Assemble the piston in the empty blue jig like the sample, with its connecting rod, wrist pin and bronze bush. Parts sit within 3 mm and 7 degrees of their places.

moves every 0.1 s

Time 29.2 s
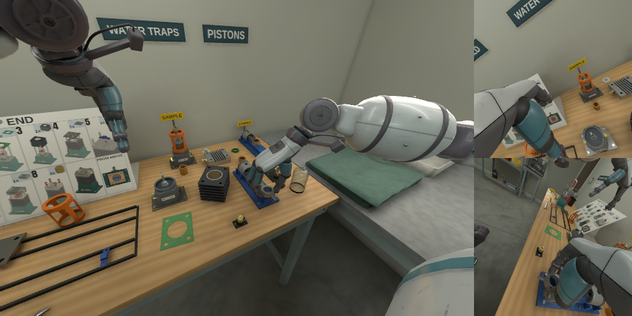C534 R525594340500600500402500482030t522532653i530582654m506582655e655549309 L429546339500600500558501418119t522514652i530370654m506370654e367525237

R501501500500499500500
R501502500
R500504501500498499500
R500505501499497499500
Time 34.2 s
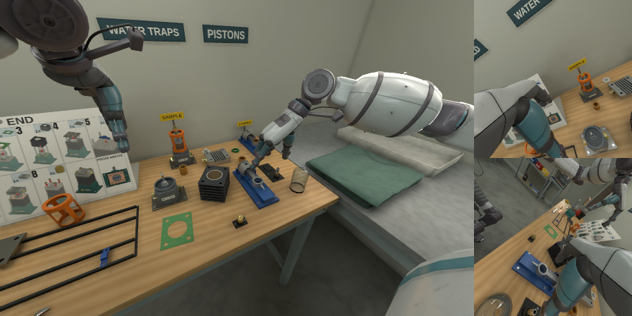C534 R529581362492598517411500455081t521490653i522626654m508555598e650545315 L429546339500600500558501418119t522514652i530370654m506370654e367525237

Rt500495499m501498492
Ri500503499m500500496
Rt500499500
hold
hold
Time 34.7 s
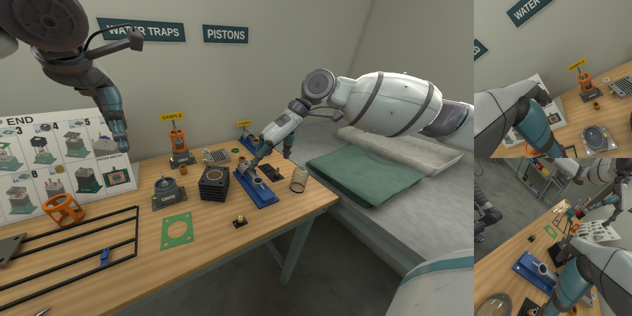C534 R529581362492598517411500455086t521486652i522630652m508555593e650545315 L429546339500600500558501418119t522514652i530370654m506370654e367525237

R500497500t500507501i500490502
R500494500t500510501i500487502
R501492501501499500500t500511501i500485502
R503493502502497501500t500510500i500488500
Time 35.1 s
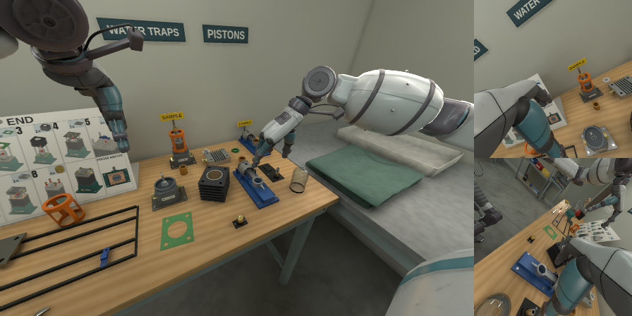C534 R529579363492598517411500455070t522496653i522617655m508555593e650545315 L429546339500600500558501418119t522514652i530370654m506370654e367525237

R505498504503496501500t500510500i500489500
R508505506503496502500t500511500i500489500
R510511508504494502500t500511500i500490500
R512515509504493503500t500511500i500489500
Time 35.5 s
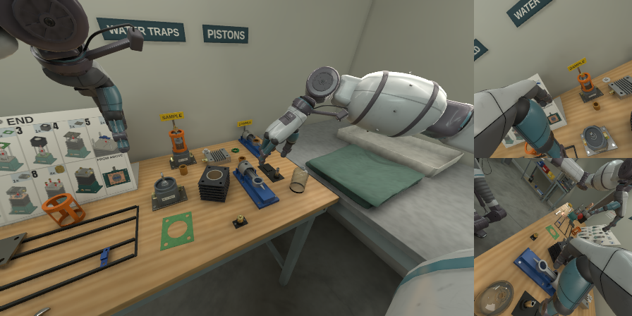C534 R532580365488597521414501448050t522508653i522603655m508555593e652546313 L429546339500600500558501418119t522514652i530370654m506370654e367525237

R512517508505492503500t500511500i500489500
R512517508505492503500t500511500i500489500
R510515507504493503500t500510500i501490500e506503492 Le499500500
R509513506504494503500t500510500i500495500e505502494
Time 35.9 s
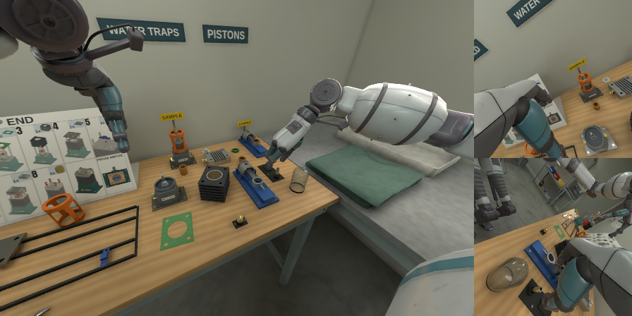C534 R536587369480595526421500439030t522522653i522590655m508555593e654549310 L429546339500600500558501418119t522514652i530370654m506370654e367525237

R507511505503496502500t500504500i500499500e504502495
R505509504502497502500t500504499i501493499m500500498
R503505503502497501500t500499500i500499500m500499500
R502503501t500502500i500499500
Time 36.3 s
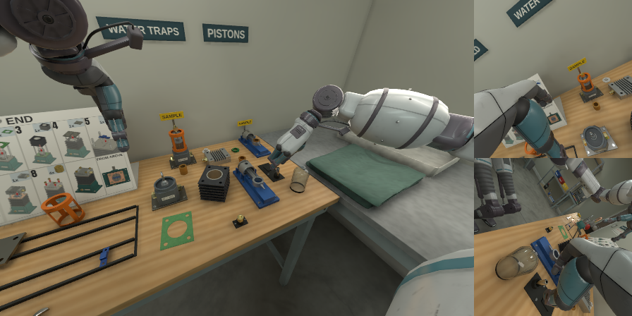C534 R538590371476593528425500434022t522527653i523584654m508554592e656550308 L429545339500600500558501418119t522514652i530370654m506370654e367525237

R501501500t500504500i500497500
R501501500500500500500t501515497i502486497m500500497
Rt500501500i500501500m500501500
R500500500t500498501i499505501
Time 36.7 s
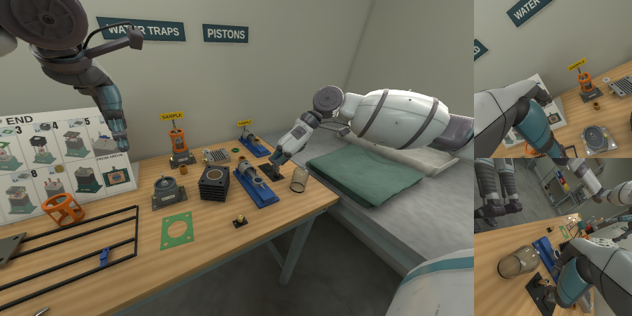C534 R539591371475593528425500434009t522536652i524577653m508554591e656550308 L429545339500600500558501418119t522514652i530370654m506370654e367525237

hold
hold
hold
hold
R500504500t500505500i500496500
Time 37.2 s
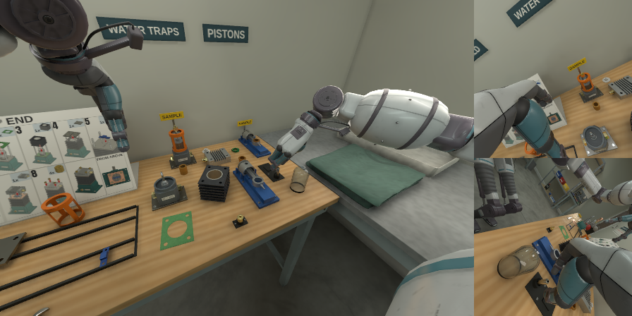C534 R539591371476593528425500434020t522530653i523585655m508555593e656550308 L429545339500600500558501418119t522514652i530370654m506370654e367525237

R499508500t500506500i501495500
R499510500t500506500i501495500
R500509500500500501500t500505500i501495500
R500506500t500504500i500495500
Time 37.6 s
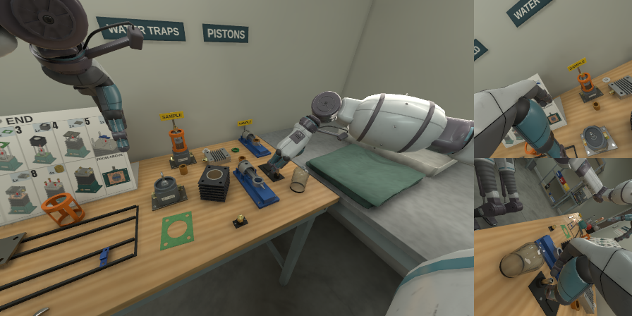C534 R539595371475593528425500434009t522537653i524579655m508555593e656550307 L429546339500600500558501418119t522514652i530370654m506370654e367525237

R500504500t499504500i500495500
Rt499505500i500495500
Rt500505500i501495500
Rt500505500i501495500
